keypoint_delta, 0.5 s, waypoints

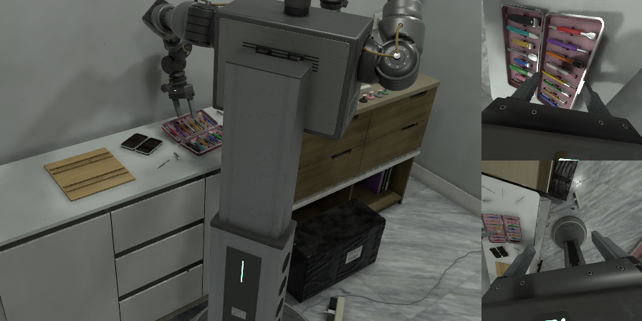R 312 614 1661, 0 100 0, 91 0 -41, 110. L -156 998 1863, 26 93 -26, -66 37 65, 80. Base. Camera 1828, 3 54 84, 100 -6 0

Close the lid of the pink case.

R500500500 L531443470486498512484517514 B500500500
